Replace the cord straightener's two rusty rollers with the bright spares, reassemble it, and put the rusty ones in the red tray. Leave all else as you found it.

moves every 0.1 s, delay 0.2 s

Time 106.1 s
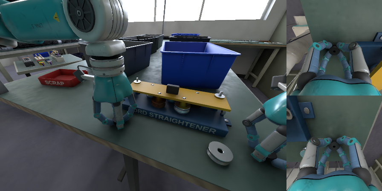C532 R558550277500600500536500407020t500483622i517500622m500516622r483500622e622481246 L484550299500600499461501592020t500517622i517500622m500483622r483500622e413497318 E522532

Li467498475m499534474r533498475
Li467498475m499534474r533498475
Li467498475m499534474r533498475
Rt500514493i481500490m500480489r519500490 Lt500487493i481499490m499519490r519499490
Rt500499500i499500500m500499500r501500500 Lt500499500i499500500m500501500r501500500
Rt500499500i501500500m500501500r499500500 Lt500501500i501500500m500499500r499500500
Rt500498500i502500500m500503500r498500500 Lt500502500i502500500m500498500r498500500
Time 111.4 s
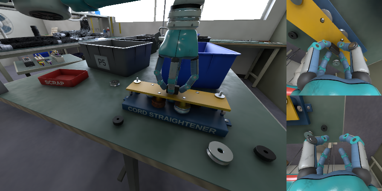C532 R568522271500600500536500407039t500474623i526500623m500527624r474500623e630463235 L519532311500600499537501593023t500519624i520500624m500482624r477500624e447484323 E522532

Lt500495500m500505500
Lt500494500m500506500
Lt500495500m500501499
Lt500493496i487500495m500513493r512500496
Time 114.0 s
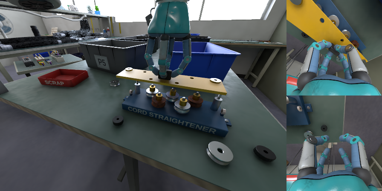C532 R568522271500600500536500407039t500474623i526500623m500527624r474500623e630463235 L511523312500600499537501593004t500508622i518500622m500490623r480500622e442478324 E522532

L459498504
L459498504
L460498504
L460499505
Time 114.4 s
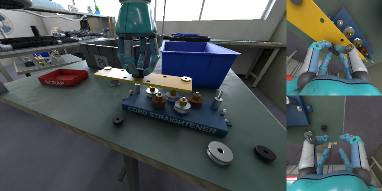C532 R568522271500600500536500407039t500474623i526500623m500527624r474500623e630463235 L494523314500600499537501593004t500508622i518500622m500490623r480500622e425478324 E522532

L460501505
L460502504
L459503504
L460504505t500468469i455499452m500544443r545499454
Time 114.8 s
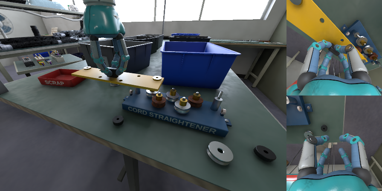C532 R568522271500600500536500407039t500474623i526500623m500527624r474500623e630463235 L477524316500600499537501593004t500508622i518500622m500490623r480500622e407477320 E522532

L460506505i455499453r545499455
R500499499 L461510505
L463513504
L466517504
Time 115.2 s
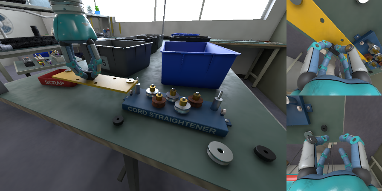C532 R568522271500600500536500407039t500474623i526500623m500527624r474500623e630463235 L460527319500600499537501593004t500508622i518500622m500490623r480500622e390474312 E522532

L470522503i455499452r545499454
L477526502i455499452r545499454
L487526501i455499453r545499455
L494522500501500500500i455499453r545499455
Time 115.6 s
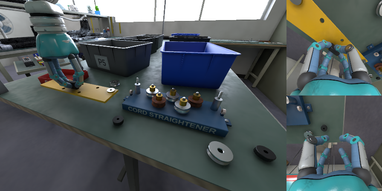C532 R568522271500600500536500407039t500474623i526500623m500527624r474500623e631463235 L446536320500600498537501593004t500508622i518500622m500490623r480500622e378472302 E522532

L498516500i455499453r545499455
L499510499i455499453r545498455
L500506499i455499453r545498455
L501502499i455499453r545498455
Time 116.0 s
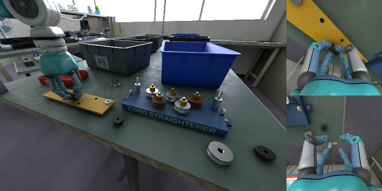C532 R568522271500600500536500407039t500474623i526500623m500527624r474500623e630463235 L444545321500600499537501593004t500508622i518500622m500490623r480500622e376475300 E522532

Li455498453r545498455
L500499499i455498453r545498455
Li455498452r545498454
Li455498453r545498455
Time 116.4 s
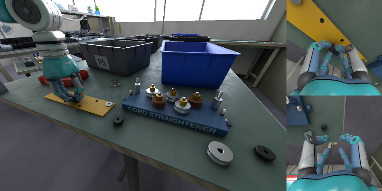C532 R568522271500600500536500407039t500474623i526500623m500527624r474500623e630463235 L444547321500600499537501593004t500508622i518500622m500490623r480500622e376477301 E522532

Li455498453r545498455
R495499502500501500500t500503499i495500499m500495499r504500499 Lt500481487i470498481m500530476r529498482
R487499508500503500500t500512495i483500493m500483493r517500493 Lt500499500i499500500m500501500r501500500
R478499515500505500500t500503499i495500498m500495498r505500498 Lt500501500i501500500m500499500r499500500
R469498521500506500500t500511496i484500493m500484493r516500493e477500533 Lt500502500i502500500m500498500r498500500
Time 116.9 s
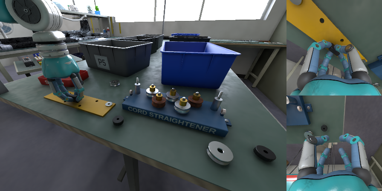C532 R567522271500600500535500406038t500475623i525500623m500526623r474500623e630463236 L444547321500600499537501593005t500509622i518500622m500490623r480500622e376477301 E522532

R462498525500505500500t500497502i506500503m500505503r495500503e468499539 Lt500503499i502500499m500497499r498500499
R458498528500505500500t500505499i493500498m500492498r507500498 Lt500511500i507500500m500488500r493500500
R457499529500505500500t500494503i509500504m500509504r491500504 Lt500515500i511500500m500484499r487500500
R456499529501505500500i507500503r493500503 Li508500501m500488500r491500501
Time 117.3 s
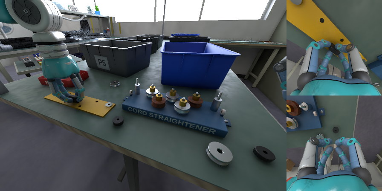C532 R555522280500600500528500404016t500484620i512500619m500513619r487500619e620463249 L444547321500600499537501593011t500512623i521500623m500487623r477500622e376477300 E522532

R456499529501505500500m500508503 Lt500506500i502500500r497500500
R456498529500506500500 Li497500500r503500500
R456499529500506500500 L500498500i497500500r506500500
R457502529501505500500
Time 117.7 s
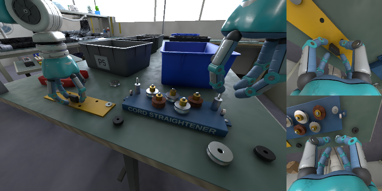C532 R536522293500600500521500402028t500479623i520500623m500520622r480500623e602465264 L444547320500600499537501593039t500526623i530500623m500474623r467500623e376477300 E522532

R460507527501505500500 L500497499
R464512524501505501500e457506512 L500496499
R473516518501505501500 L500491499
R485517510501505500500 L500483499
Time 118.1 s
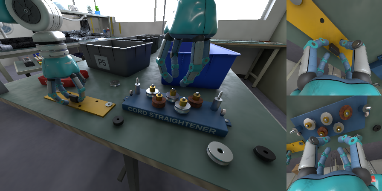C532 R520523304500600499514499401030t500478623i521500623m500522623r478500623e582467272 L444547321500600499537501593039t500526623i527500623m500474623r472500623e376477300 E522532

R494513504500504500500 L503472502
R498506500 L507463508
L515462517
R501499499 L525469526e524499522
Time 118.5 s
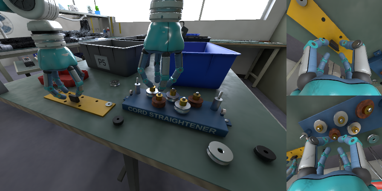C532 R510531311500600499506499400030t500478623i522500623m500522623r478500623e572470274 L444540321500600499537501593039t500526623i527500623m500474623r473500623e376473300 E522532

L530479532e530503526
L531488533e532507525
L526494528e529510520
L520496521
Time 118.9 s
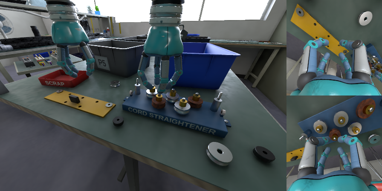C532 R510532311500600500505500400030t500478623i522500623m500522623r478500623e572471274 L453528331500600499537501593039t500526623i527500623m500474623r473500623e385472308 E522532

L512498512
hold
L500499500
hold
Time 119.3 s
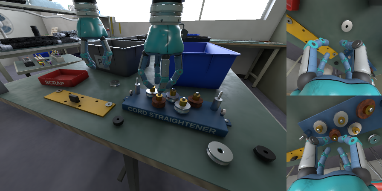C532 R510531311500600500505500400030t500478623i522500623m500522623r478500623e572470274 L462526341500600499537501593039t500526623i527500623m500474623r473500623e395475315 E522532

hold
Lt500503501i503500501m500497501r496500501
Lt500514504i516500503m500487504r482500504
Lt500527504i542500500m500470504r453500499
Lt500537501i561500488m500461500r446500492
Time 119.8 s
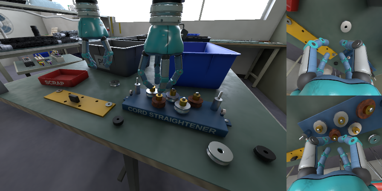C532 R510531311500600500505500400030t500478623i522500623m500522623r478500623e572470274 L462526341500600499537501593040t500527623i527500623m500473623r473500623e395475315 E522532

Lt500532497i547500487m500466496r454500486
Lt500520496
Lt500509497i511500493
Li509500493r490500492
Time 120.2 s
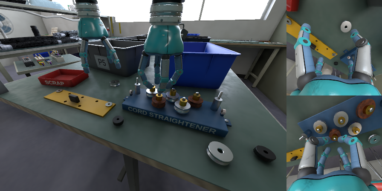C532 R510531311500600500506500400030t500478623i522500623m500522623r478500623e572470274 L462526341500600499537501593104t500559627i575500622m500442627r427500623e395475315 E522532

Li507500494r493500494
R501501500 Lt500491500m500508500
R503507500 Lt500488500m500512500
R504511500 Lt500489500m500512500
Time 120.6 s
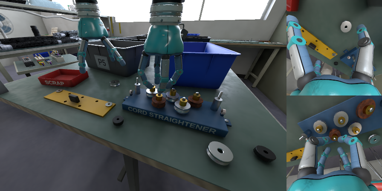C532 R510531311500600500506500400030t500478623i522500623m500522623r478500623e572470274 L462526341500600499537501593126t500573623i594500610m500428623r406500610e395475315 E522532

R502513500 Lt500492499m500511499
R500513499 Lt500494500m500511500
R499512499 Lt500495500m500512500
R500508499 Lt500494500m500512500
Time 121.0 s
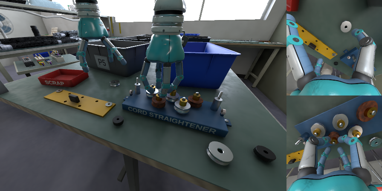C532 R512536311500600499505499400030t500478623i522500623m500522623r478500623e573473274 L462526341500600499537501593104t500559623i596500608m500441623r404500608e395475315 E522532

Lt500493500m500512500
Lt500492500m500512500
Lt500492500m500512500
Lt500492500m500512500
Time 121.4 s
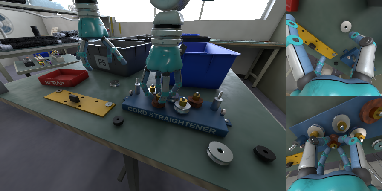C532 R512540311500600499506499400030t500478623i522500623m500522623r478500623e573475274 L462526341500600499537501593083t500552623i596500608m500455623r404500608e395475315 E522532

Lt500493500m500505500
Lt500489500m500505500
Lt500488500
Rt500505500i495500500m500495500r505500500 Lt500498499m500505499
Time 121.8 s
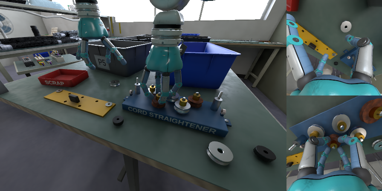C532 R512540311500600500506500400030t500478623i522500623m500522623r478500623e573475274 L462526341500600499537501593063t500543623i596500608m500467623r404500608e395475315 E522532

Lt500491497i498500502m500516495r502500502
Rt500505500i495500500m500495500r505500500 Lt500496499i500500501m500504499r500500501
Rt500505500i494500500m500495500r505500500 Lt500488497i498500502m500512495r503500503
Rt500505500i495500500m500495500r505500500 Lt500500501i501500499m500492502r499500500
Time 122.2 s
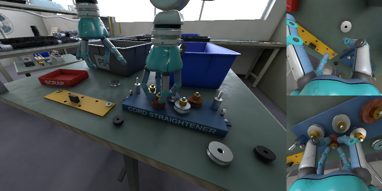C532 R512540311500600500506500400024t500482623i519500623m500519623r481500623e573475274 L462526341500600499537501593046t500533622i596500609m500474622r404500608e395475315 E522532

Rt500505500i494500500m500495500r505500500 Lt500502502
Rt500501500i494500500m500495500 Lt500504502i503500497
Rt500501499i498500499m500498499r502500499
Rt500510495i486500492m500486492r515500492
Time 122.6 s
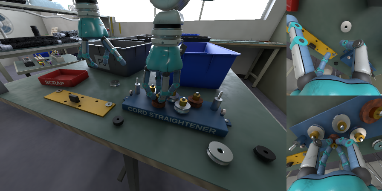C532 R512540311500600500506500400014t500486624i514500624m500514624r485500624e573475274 L462526341500600499537501593039t500528622i594500611m500475622r405500610e395475315 E522532

Rt500519489i475500482m500476483r526500483 Li502500498
R499498499t500523485i470500476m500470477r531500476
R499493499i471500477m500471478r530500477
R500487499t500521486i471500478m500472479r530500478 L502498498
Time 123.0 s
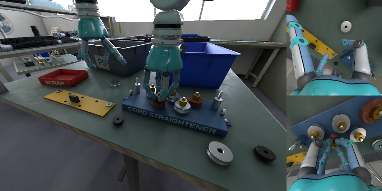C532 R512540311500600500506500400011t500488623i511500623m500512623r487500623e573475274 L462526341500600499537501593045t500529623i594500611m500471623r404500608e395475315 E522532

R500484499 L509498494i502500498
R501482498 L518499488
R507480496 L527499482
R515480492 L535498478i502500498
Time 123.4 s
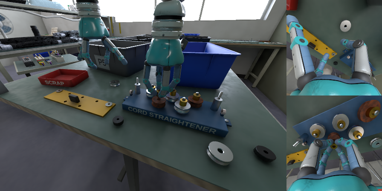C532 R512536311500600500505500400010t500488623i511500622m500512622r487500623e573473274 L464526340500600499537501593045t500529623i593500611m500471623r404500608e396475316 E522532

R527486485e532489493 L541498474
R537493480 L543499473i502500498
R543496477 L544499472i502500498
R545498476 L544498472i502500498
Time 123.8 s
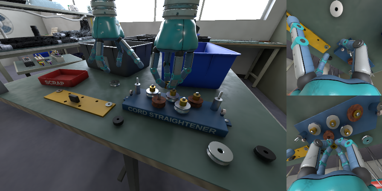C532 R518529308500600500505500400010t500488623i511500622m500512622r487500623e581469272 L478526332500600499537501593045t500529623i592500612m500471623r404500608e407478320 E522532

R545499476 L543499472
R544499476 L542500473
R540498478e537495475 L539504475
R535499480 L532508479
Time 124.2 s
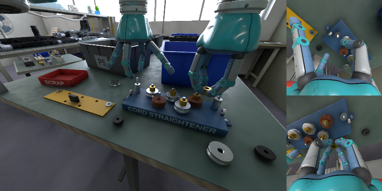C532 R535528299500600500505500400010t500488623i511500622m500512622r487500623e601468265 L495526322500600500537500593045t500529623i591500613m500471623r404500608e425481324 E522532

R527499485 L521512486
R518499490 L511513492499499500500
R508498495 L504508496
hold
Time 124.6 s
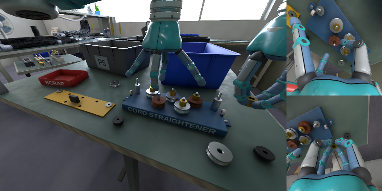C532 R552529290500600500505500400010t500488623i511500622m500512622r487500623e615467255 L511530312500600500537500593045t500529623i590500614m500471623r404500608e440484324 E522532

hold
L499498500
hold
hold
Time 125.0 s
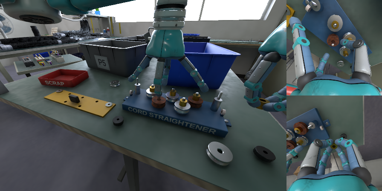C532 R554529289500600499506499400010t500488623i511500622m500512622r487500623e617467253 L512532311500600499536501593045t500529623i590500614m500471623r404500608e441485324 E522532

L498503499
L496510500501501500500
L496515500
L497516500
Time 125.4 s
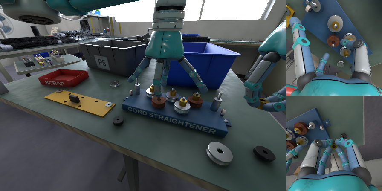C532 R554529289500600499505499400010t500488623i511500622m500512622r487500623e617467253 L511534311500600499536501593045t500529623i590500614m500471623r404500608e440486324 E522532

L499516499
L500515499
L500510499
hold
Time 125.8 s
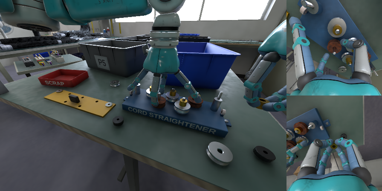C532 R554529289500600499505499400010t500488623i511500622m500512622r487500623e617467253 L511541311500600499537501593045t500529623i590500614m500471623r404500608e439489323 E522532

L500500499
L499499499
Li506500495
Lt500495500m500504500
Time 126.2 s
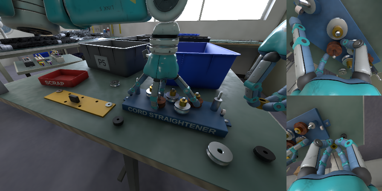C532 R554529289500600499505499400010t500488623i511500622m500512622r487500623e617467253 L511543311500600499537501593045t500529623i590500614m500471623r404500608e439491322 E522532

hold
Rt500521486i472499479m499472480r530499478 Lt500495500i503500497
Lt500499500m500504500
Lt500499500m500501500
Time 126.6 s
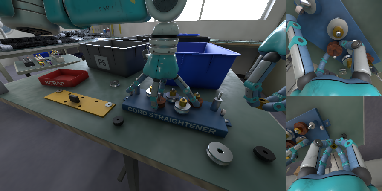C532 R554529289500600499505499400010t500488623i511500622m500512622r487500623e617467253 L510543311500600499537501593038t500525623i595500610m500474623r404500608e439491322 E522532

Lt500492497i500500499m500511496r502500502
Lt500489495i498500502m500515494r505500504
Li496500503r505500504
L500494499t500489496i495500504m500515494r505500504
L500488499i495500503r505500504
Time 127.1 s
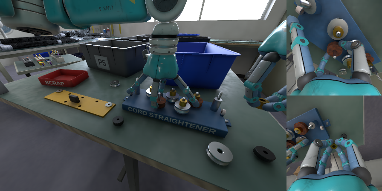C532 R554529289500600499505499400010t500488623i511500623m500512622r487500623e617467253 L510543311500600499537501593035t500524623i592500612m500475623r405500610e439491322 E522532

L500483499t500489496i495500503m500516494r505500504
L500482499i496500503m500516493r506500504
L500481499t500488495i494500503m500517493r506500504
L500481499i495500503r506500504
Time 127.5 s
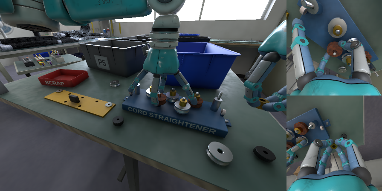C532 R554529289500600499505499400010t500488623i511500623m500512622r487500623e617467253 L510540311500600499537501593034t500523623i586500617m500476623r411500615e439489323 E522532

L499482500500496500500t500485493i498500501m500521490r506500503
L497484500500489500500i497500501r505500503
L494487502500484500500t500484493m500522490r504500502
L491489504499482500500t500483492i497500501m500524488r504500502
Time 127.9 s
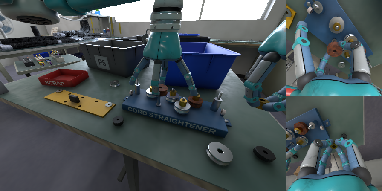C532 R554529289500600499505499400010t500488623i511500623m500512622r487500623e617467253 L510532311500600499535501594034t500523623i581500620m500476622r418500619e439485324 E522532

L486491507499481500500t500481491i497500502m500527486r502500501
L483493509500481500500t500479489m500530483r502500501
L481496509500481500500
Rt500521485i472499479m499472480r530499478 L479498509500481500500i499500500
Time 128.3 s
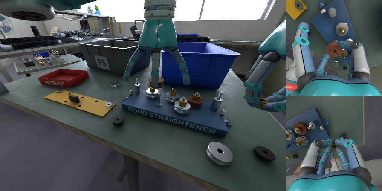C532 R554529289500600499505499400010t500488623i511500623m500512622r487500623e617467253 L507528313500600499510501599033t500522623i578500621m500476622r423500621e435484324 E522532

Ri472499479m499472480r530499478 L479498510500481500500i501500499r501500500
Ri472499479m499472480r530499478 L479498510500482500500
Ri472499479m499472480r530499478 L480498511500482501500i499500500r501500500
Ri472499479m499472480r530499478 L481498513500481501500
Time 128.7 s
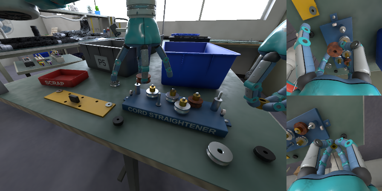C532 R554529289500600499505499400010t500488622i511500622m500512622r487500623e617467253 L498527318501600499482501598033t500522623i576500622m500476622r424500622e426483324 E522532

Rt500521486i472499479m499472480r530499478 L484498516500481500500
Ri472499479m499472480r530499478 L487499518500481500500
Ri472499479m499472480r530499478 L491498526501485500500
Ri472499479m499472480r530499478 L495498538501491500500
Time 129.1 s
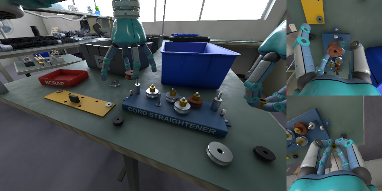C532 R554529289500600499505499400010t500488622i511500622m500512622r487500623e617467253 L490528323501600499455501590033t500522623i575500622m500476622r425500622e418483323 E522532

Ri472499479m499472480r530499478 L501502546
Ri472499479m498472480r530499478 L507509547
Ri472499479m498472480r530499478 L508522540
Ri472499479m498472480r530499478 L506536528
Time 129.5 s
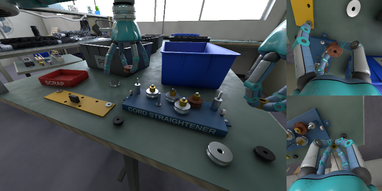C532 R554529289500600499505499400010t500488622i511500622m500512622r487500623e617467253 L488528339501600499442501582033t500522623i575500622m500476622r425500622e418482323 E522532

Ri472499479m498472480r530499478 L503541516
Ri472499479m498472480r530499478 L501536506501500500500
Ri472499479m498472480r530499478 L500525501
Ri472499479m498472480r530499478 L500515499
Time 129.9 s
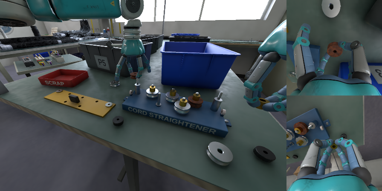C532 R554529289500600499505499400010t500488622i511500622m500512622r487500623e617467253 L491542352500600499442501582033t500522623i575500622m500476622r425500622e424488323 E522532

Ri472499479m498472480r530499478 L500507499
Ri472499479m498472480r530499478
Ri472499479m498472480r530499478
Ri472499479m498472480r530499478
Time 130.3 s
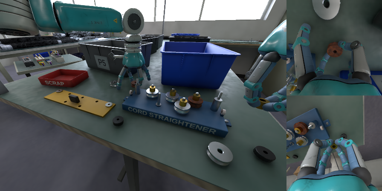C532 R554529289500600499506499400010t500488622i511500622m500512622r487500623e617467253 L491550353501600500442501582032t500522622i575500622m500476622r425500622e425491322 E522532

Ri472499479m498472480r530499478 Lt500480490m500529484
Ri472499479m498472480r530499478 Lt500490496m500515494
Ri472499479m498472480r530499478 Lt500501500m500500501
Ri472499479m498472480r530499478 Lt500502500m500499500
Ri472499479m498472480r530499478 Lt500502500m500498500
Ri472499479m498472480r530499478 Lt500503500m500497500
Ri472499479m498472480r530499478 Lm500497500
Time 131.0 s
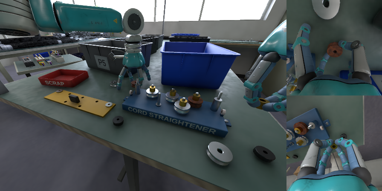C532 R554529289500600499505499400010t500488622i511500622m500512622r487500623e617467253 L491550353501600500442501582036t500524623i575500622m500474623r425500622e425491322 E522532

Ri472499479m498472480r530499478 Lt500503500i504500498m500498500r496500498
Ri472499479m498472480r530499478 Li512500493r488500493
Ri472499479m498472480r530499478 Lt500502500i514500492m500499500r486500492
Ri472499479m498472480r530499478 Li512500493r488500493
Ri472499479m498472480r530499478 L500497499i511500492r492500495
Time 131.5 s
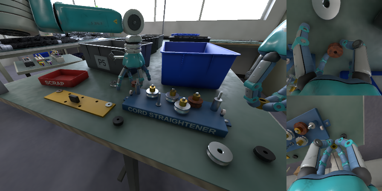C532 R554529289500600499505499400010t500488622i511500622m500512622r487500623e617467253 L491550352501600499442501582043t500528623i579500620m500472623r421500620e425492322 E522532

Ri472499479m498472480r530499478 L500495499i508500494r493500495
Ri472499479m498472480r530499478 L500489500r494500495
Ri472499479m498472480r530499478 L499481500
Rt499521486i472499479m498472480r530499478 L488479500500503500500i502500499
